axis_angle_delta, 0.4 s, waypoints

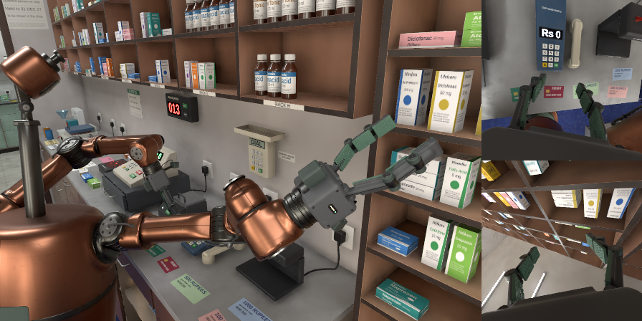R -211 -929 604, 11 -79 60, 98 19 6, 111. L 287 -364 173, -2 -35 -94, -84 -51 21, 75. Camera -712 -743 737, 94 13 -33, 12 -99 -4

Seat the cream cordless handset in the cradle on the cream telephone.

right position: 4.3 4.5 0.2; rotation: -0.31 0.94 0.09 20.4; gripper: 6.6
left position: -0.2 -8.8 -4.9; rotation: -0.11 -0.79 0.60 14.0; gripper: 5.4
